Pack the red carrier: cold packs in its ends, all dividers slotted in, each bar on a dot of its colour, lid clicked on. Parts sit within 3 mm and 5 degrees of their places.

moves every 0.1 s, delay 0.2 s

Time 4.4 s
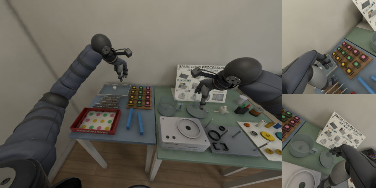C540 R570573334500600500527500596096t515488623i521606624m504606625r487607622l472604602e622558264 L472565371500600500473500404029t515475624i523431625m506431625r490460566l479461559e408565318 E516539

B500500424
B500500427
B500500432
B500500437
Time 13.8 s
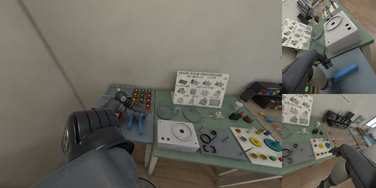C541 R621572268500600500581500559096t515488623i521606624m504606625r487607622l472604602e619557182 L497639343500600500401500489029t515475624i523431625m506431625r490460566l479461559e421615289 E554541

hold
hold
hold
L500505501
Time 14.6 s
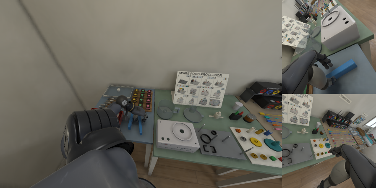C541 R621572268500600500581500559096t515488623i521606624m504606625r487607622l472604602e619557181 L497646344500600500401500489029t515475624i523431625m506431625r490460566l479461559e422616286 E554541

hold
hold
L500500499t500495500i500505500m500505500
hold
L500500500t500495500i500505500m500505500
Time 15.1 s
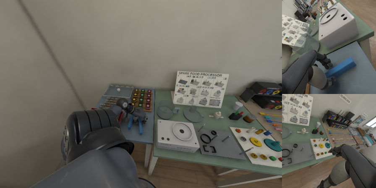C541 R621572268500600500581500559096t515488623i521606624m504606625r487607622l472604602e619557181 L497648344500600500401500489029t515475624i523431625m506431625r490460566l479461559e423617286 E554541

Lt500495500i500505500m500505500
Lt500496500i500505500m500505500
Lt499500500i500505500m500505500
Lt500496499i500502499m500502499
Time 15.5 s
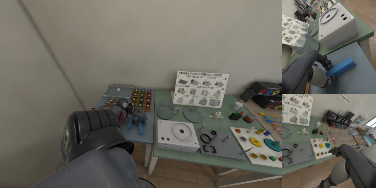C541 R621572268500600500581500559096t515488623i521606624m504606625r487607622l472604602e619557181 L497648343500600500401500489017t515470625i524438626m507438626r490460566l479461559e423617286 E554541

Lt501489497i499503499m499503498r500500498l500500499
Lt502483495i499505498m499505497r500500497l500500497
Li499506498l501500497
Li499508497m500508497r500500497
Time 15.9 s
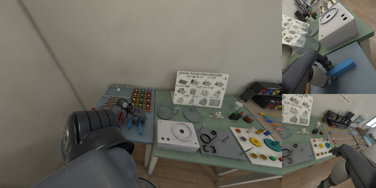C541 R621572268500600500581500559096t515488623i521606624m504606625r487607622l472604602e619557181 L497648344500600500401500489015t515469625i523439626m506439625r490460565l479461559e423617286 E554541

Lr500500497l501499498
Ll500500498
Li499507498r500500497l500500498
Lt501485495l500500498
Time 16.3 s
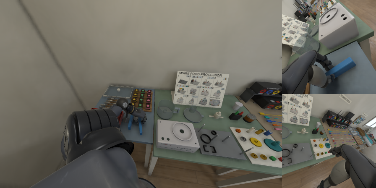C541 R621572268500600500581500559096t515488623i521606624m504606625r487607622l472604602e619557181 L497649343500600500401500489014t515468624i524439625m506439625r490460561l479461555e423617286 E554541

L500497500
L500491500r500499497l500499498
L497483500500501500500
L492476501500504500500
L481474502500506500500
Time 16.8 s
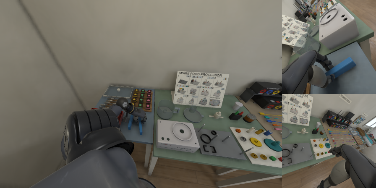C541 R621572268500600500581500559096t515488623i521606624m504606625r487607622l472604602e619557181 L497646343500600500401500489014t515468624i524439625m506439625r490459558l479460552e422616287 E554541

L467478504500507500500r499499499l500499499
L458485505500507500500e483487494
L454491506500506500500
L453496506499505500500r500498499l500499500
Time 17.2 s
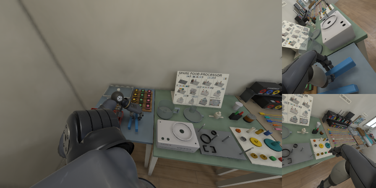C541 R621572268500600500581500559096t515488623i521606624m504606625r487607622l472604602e619557181 L486636345500600500400500498014t515468624i524439625m506439625r490459556l478459551e415610288 E554541

L454497506499505501500
L457498505500504501500
L463500504500504500500
L473503503500504500500
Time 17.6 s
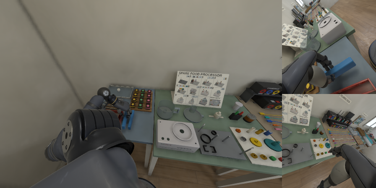C541 R621572268500600500581500559096t515488623i521606624m504606625r487607622l472604602e619557181 L468634347500600500400500506014t515468624i524439625m506439625r490457556l478458551e410606284 E554541

L483504502500504501500
L491504501
hold
hold
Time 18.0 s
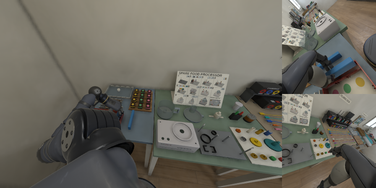C541 R621572268500600500581500559096t515488623i521606624m504606625r487607622l472604602e619557181 L455635348500600500401500512014t515468624i524439625m506439625r490457556l478458551e407603283 E554541

hold
hold
L502500499
L503501499500501500500
L502506499
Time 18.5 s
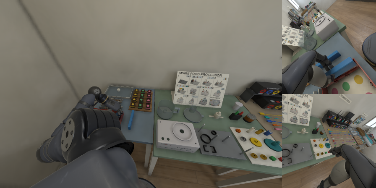C541 R621572268500600500581500559096t515488623i521606624m504606625r487607622l472604602e619557181 L454635348500600500401500512014t515468624i524439625m506439625r490457556l478458551e407603283 E554541

L501510499
L503508499
L505505500
L503508500
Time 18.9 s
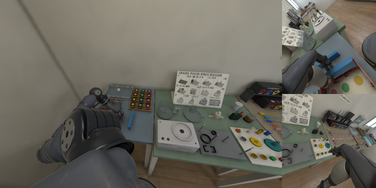C541 R621572268500600500581500559096t515488623i521606624m504606625r487607622l472604602e619557181 L455638348500600500401500513014t515468624i524439625m506439625r490457556l478458551e408604282 E554541

L500513500
L499513500
L499510500t500489497i499506498m500506497
L499505500t500496499i500502499m500502499
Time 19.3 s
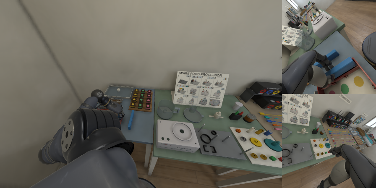C541 R621572268500600500581500559096t515488623i521606624m504606625r487607622l472604602e619557181 L456642348500600500401500513014t515468624i524439625m506439625r490457556l478458551e409605282 E554541

Lt500501500i500499500m500499500
Lt500502500i500497500m500498501
Lt500503499i500496500m500496500
Lt500503499i500496500m500495500
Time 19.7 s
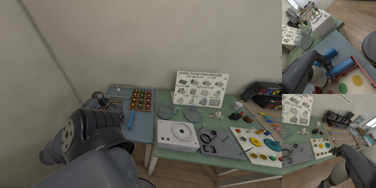C541 R621572268500600500581500559096t515488623i521606624m504606625r487607622l472604602e619557182 L456645348500600500401500513017t515470625i524438625m507439625r490457556l478458551e409605281 E554541

Lt500503500i500496500m500493500r500502504l501502503
Li500498500m500496500l500501503
Lm500499500r500502507l500501504
Lr500500504l500501502
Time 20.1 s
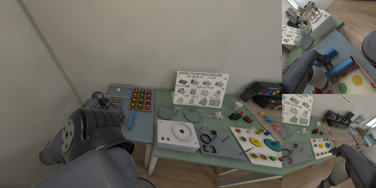C541 R621572268500600500581500559096t515488623i521606624m504606625r487607622l472604602e619557181 L456645348500600500401500513026t515474624i524433625m507433625r490458558l478459552e409605281 E554541

Lr500500504l501502504
Lr500500502
Lr500500502l501501504
L500499500r500500502l500500502
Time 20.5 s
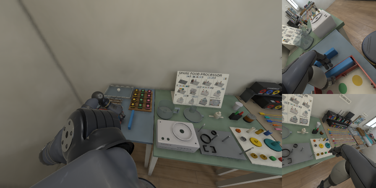C541 R621572268500600500581500559096t515488623i521606624m504606625r487607622l472604602e619557181 L456645348500600500401500513027t515474624i524433625m507432625r490459563l478461557e409605281 E554541

L500494500
L501487500t500501500i500498500m500498500r500501501
L507479501
L516476503
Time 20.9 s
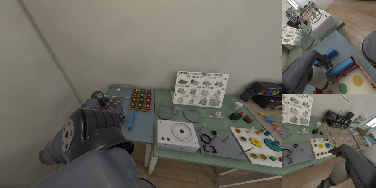C541 R621572268500600500581500559096t515488623i521606624m504606625r487607622l472604602e619557181 L456644348500600500401500513027t515474624i524433625m507433625r490459566l478461559e409605281 E554541

L530486507t500501500
L541500509
L541508510
R500500500 L534511508
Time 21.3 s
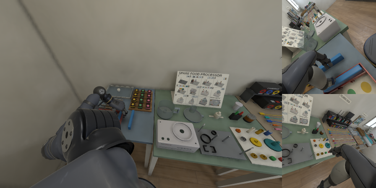C541 R621572268500600500581500559096t515488623i521606624m504606625r487607622l472604602e619557182 L466636350500600500401500513030t515475624i524431625m507431625r490460566l478461559e411605290 E554541

L522511505
L512509502
L504506500
L501502500
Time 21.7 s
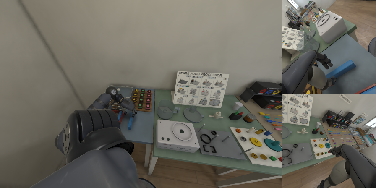C541 R621572268500600500581500559096t515488623i521606624m504606625r487607622l472604602e619557181 L479641353500600499401500513030t515476624i524431625m507431625r490460566l478461559e415608295 E554541

hold
hold
L500506500
L500513501
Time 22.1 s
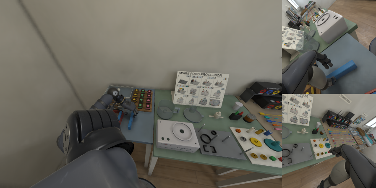C541 R621572268500600500581500559096t515488623i521606624m504606625r487607622l472604602e619557181 L480642353500600500401500513030t515476624i524431625m507431625r490460566l478461559e415608295 E554541

L500515500
L500514500
L500509500
hold
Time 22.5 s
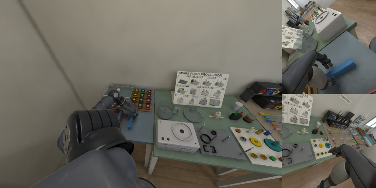C541 R621572268500600500581500559096t515488623i521606624m504606625r487607622l472604602e619557181 L480648354500600500401500513030t515476624i524431625m507431625r490460566l478461559e416609294 E554541

hold
Lt500496500i500504500m500504500
Lt500495500i500505500m500505500
Lt500495500i500505500
Lt500496500i500505500m500505500
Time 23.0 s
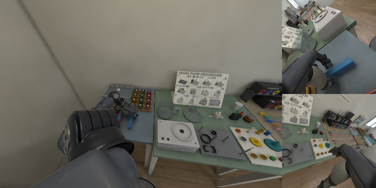C541 R621572268500600500581500559096t515488623i521606624m504606625r487607622l472604602e619557181 L480649354500600500401500513026t515474624i524433625m507433625r490460566l478461559e416609294 E554541

Lt500496500i500505500m500505500
Lt500496500i500505500m500505500
Lt500498500i500501500m500501500
Lt501492498i499503499m499502499r500500499l501500499
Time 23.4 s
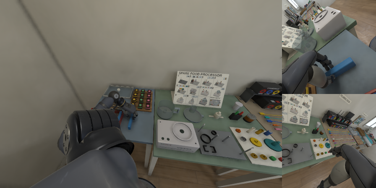C541 R621572268500600500581500559096t515488623i521606624m504606625r487607622l472604602e619557181 L480649354500600500401500513017t515470624i524438626m507438625r490460566l478461559e416609294 E554541

Lt501487496i499505498m499504498r500500497l501499497
Lt501485495i499507497m499506497
Lt501485495i499509497m500508497r500500497l501500497
Lr500500497l500500498
Ll500500498
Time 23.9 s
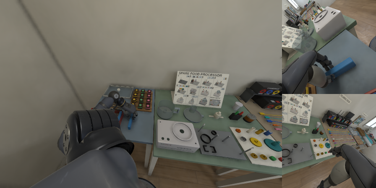C541 R621572268500600500581500559096t515488623i521606624m504606625r487607622l472604602e619557181 L480649354500600500401500513015t515468624i524439625m506438625r490460564l479460557e416609294 E554541

Li498508498r500500497l500499498
hold
L500499500r500499497l500499498
L500494500
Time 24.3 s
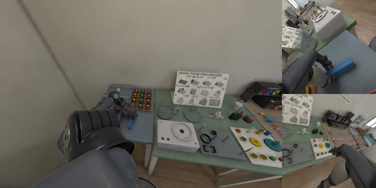C541 R621572268500600500581500559096t515488623i521606624m504606625r487607622l472604602e619557181 L480649354500600500401500513014t515468624i524439626m506439625r490460560l479460554e416609294 E554541

L500487500
L496477500r500499498l500499498
L488468500e494494502
L473469500
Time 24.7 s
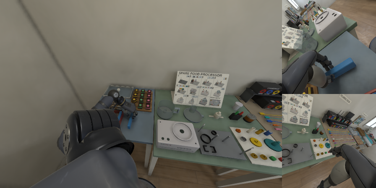C541 R621572268500600500581500559096t515488623i521606624m504606625r487607622l472604602e619557181 L479643354500600500401500513014t515468624i524439626m506439625r490459557l478459552e415608295 E554541

L459477501r499498499
L451487501
L448495501
L447499501
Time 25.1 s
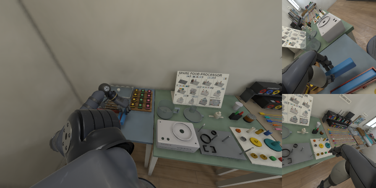C541 R621572268500600500581500559096t515488623i521606624m504606625r487607622l472604602e619557181 L465633354500600500401500513014t515468624i524439626m506439625r490457556l478458551e411605293 E554541

L447501501
L447501501
L447500501500499501500
L447500501
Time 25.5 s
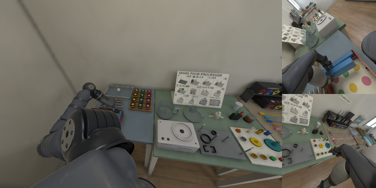C541 R621572268500600500581500559096t515488623i521606624m504606625r487607622l472604602e619557181 L439633354501600500401501513014t515468624i524439626m506439625r490457556l478458551e405599286 E554541

L447500501
L447500501
L448500501
L453502501
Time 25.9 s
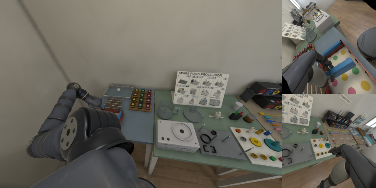C541 R621572268500600500581500559096t515488623i521606624m504606625r487607622l472604602e619557181 L415633355501600500401501512014t515468624i524439626m506439625r490457556l478458551e401594285 E554541

L460503501
L473505501
L484506501
L493504500
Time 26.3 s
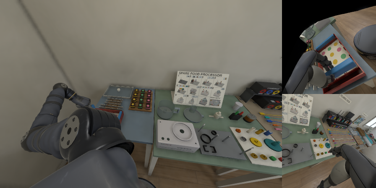C541 R621572268500600500581500559096t515488623i521606624m504606625r487607622l472604602e619557181 L399634355501600500401501512014t515468624i524439626m506439625r490457556l478458551e399590288 E554541

hold
hold
hold
hold
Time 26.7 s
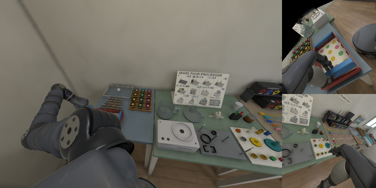C541 R621572268500600500581500559096t515488623i521606624m504606625r487607622l472604602e619557181 L396635355500600500401500512014t515468624i524439626m506439625r490457556l478458551e399588289 E554541

L501500501500499500500
L502501502500498500500
L502506501
L501510500
L498508500
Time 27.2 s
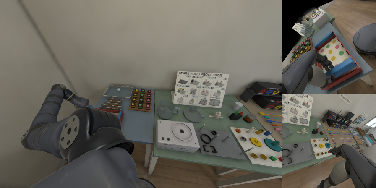C541 R621572268500600500581500559096t515488623i521606624m504606625r487607622l472604602e619557181 L396636355500600500401500510014t515468624i524439626m506439625r490457556l478458551e399589289 E554541

L496505501
L497508500
L499513500
L501513500
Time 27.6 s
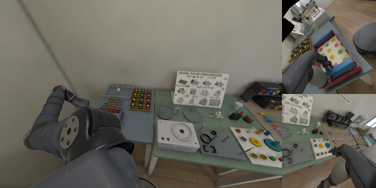C541 R621572268500600500581500559096t515488623i521606624m504606625r487607622l472604602e619557181 L396639356500600500401500510014t515468624i524439626m506439625r490457556l478458551e399590290 E554541

L502510500t501489497i499506498m500506498
L501505499t500496499i500502499m500502499
Lt500501500i500499500m500499500
Lt500502500i500498500m500498500
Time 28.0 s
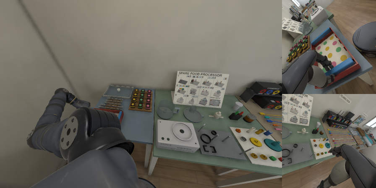C541 R621572268500600500581500559096t515488623i521606624m504606625r487607622l472604602e619557181 L396645355500600500401500510015t515468624i524439626m507439626r490457556l478458551e401592290 E554541

Lt500503500i500497500m500497500
Lt500504500i500496500m500496500
Li500495500m500496500r500502504l500502504
Li500497500l500501503
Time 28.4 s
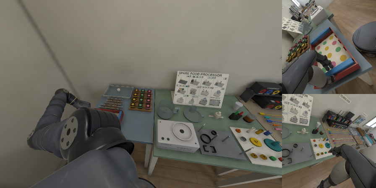C541 R621572268500600500581500559096t515488623i521606624m504606625r487607622l472604602e619557181 L396645355500600500401500510021t515472624i524436626m507436626r490457556l478458551e401592291 E554541

Lr500502507l501502505
Lr500500504
Lr500500504l500500502
Ll500500502
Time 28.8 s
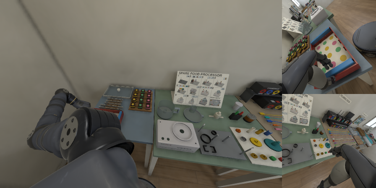C541 R621572268500600500581500559096t515488623i521606624m504606625r487607622l472604602e619557181 L396645355500600500401500510026t514474624i524433626m507433626r490459562l478460555e401592290 E554541

Lr500500502l501501502
Lr500500502l501501503
hold
L500499500r500501501
L500494500
L501488500500498500500t501496500i500505500m500505500
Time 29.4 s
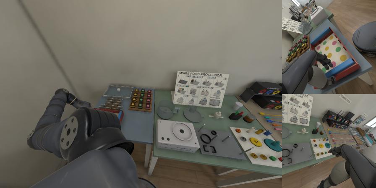C541 R621572268500600500581500559096t515488623i521606624m504606625r487607622l472604602e619557181 L396645355500600500401500510027t514474624i524433626m507433626r490459566l479461559e401592290 E554541

L502488502500492500500t501495500i500506500m500506500
L504491503500485500500t500495500
L509493506500482500500i500502499m499502499
L513493509500481500500t500493498i499504498m499504498r500500498l500499499
